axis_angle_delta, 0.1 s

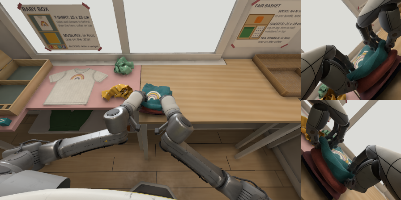R 546 0 926, 52 4 -85, 79 37 49, 9, tips 16 36 135, 25 62 136, 6 61 136, -11 61 131. L 550 117 927, 52 -9 -85, -79 31 -52, 17, tips 16 -33 134, 25 -65 135, 6 -65 135, -12 -61 132. Base. Head 9 52. Camera 128 12 1495, 61 9 -79, 15 -99 0

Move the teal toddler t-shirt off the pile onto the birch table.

right position: 0.1 0.0 0.1; gripper: 0.0; thumb: 0.1 0.6 0.0; index: 0.0 -0.7 -0.1; middle: 0.0 -0.7 -0.1; ring: 0.0 -0.5 0.0
left position: 0.2 0.0 0.1; gripper: 0.9; thumb: 0.1 -0.4 0.0; index: 0.0 0.4 0.0; middle: 0.0 0.5 0.0; ring: 0.0 0.6 0.0
base: 0.0 0.0 0.0
